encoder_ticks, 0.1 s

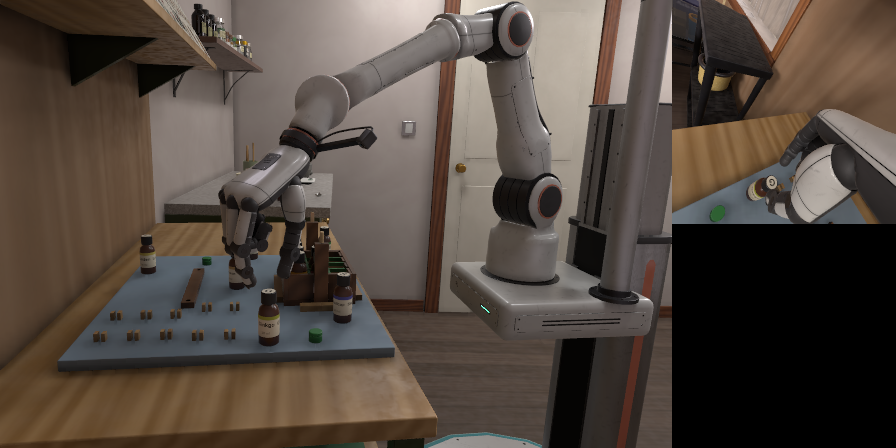R joints -21 15 102 12 34 -40, 632 282 137, 0 0 -100, 79 61 0, 24, tips 21 34 176, 22 99 178, 9 62 105, -14 58 94, -30 56 84. Torso joints 484. Base. Camera 626 1004 365, -13 -97 -21, -99 13 2
1809,2216,3204,2181,2437,1590,24,21,34,176,22,99,178,9,62,105,-14,58,94,-30,56,84,484,0,0,2048

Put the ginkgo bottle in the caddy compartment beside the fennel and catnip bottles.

1810,2228,3220,2208,2408,1576,18,21,39,176,22,93,178,9,62,106,-14,58,93,-30,56,84,484,0,0,2048
